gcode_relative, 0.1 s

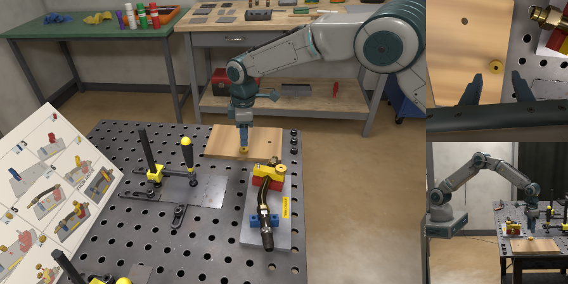R 666 -155 84, 1 0 -100, -44 90 0, 47. Base. Camera 391 491 626, 40 -67 -62, -89 -46 -8

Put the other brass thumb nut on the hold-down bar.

G91 G1 X0.4 Y0.1 Z0.0 A-0.1 B-0.1 C0.3 S47.1
